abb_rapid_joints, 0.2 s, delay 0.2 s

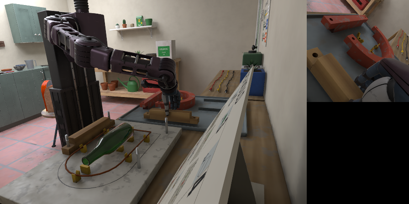R joints 71 20 -87 51 116 -72 -90, 539 -43 53, 0 0 -100, -36 93 0, 22, tips 15 25 107, 19 62 108, 2 58 109, -11 54 104, -23 70 92. Torso joints 705. Base. Camera 919 -683 321, -55 78 -29, 83 56 -6
MoveAbsJ [71.0,19.6,-86.6,50.8,115.9,-72.4,-89.5], vmax, fine, tool0;
g_MoveTo 22.5;
Set_thumb [14.8,24.6,106.9];
Set_index [18.7,61.5,108.3];
Set_middle [2.1,57.8,109.4];
Set_ring [-11.1,54.3,104.1];
Set_little [-23.2,69.6,91.9];
Set_torso [704.8];
Set_base [0.0,0.0,0.0];

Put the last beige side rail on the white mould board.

MoveAbsJ [76.5,25.3,-86.3,54.8,117.4,-70.2,-78.0], vmax, fine, tool0;
g_MoveTo 7.6;
Set_thumb [11.4,52.6,96.8];
Set_index [18.1,50.3,106.7];
Set_middle [3.3,47.9,106.7];
Set_ring [-9.9,44.5,101.5];
Set_little [-22.9,69.6,91.9];
Set_torso [706.1];
Set_base [0.0,0.1,0.0];
